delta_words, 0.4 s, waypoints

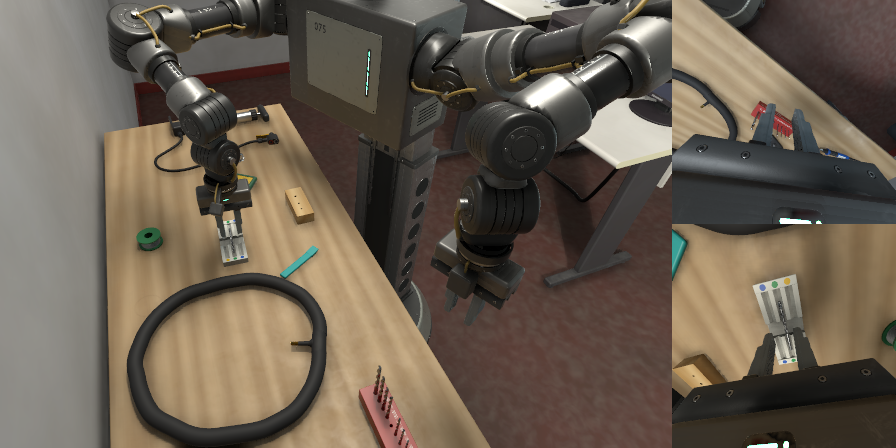R -231 714 749, 0 100 1, -96 0 -29, 26. L 198 550 406, 0 100 0, 72 0 -70, 24. Base. Camera 762, 1 68 73, 100 -2 0

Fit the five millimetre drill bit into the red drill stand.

R left 2 down 28 near 1 tipaway 0 L right 0 tipaway 0 B500500500
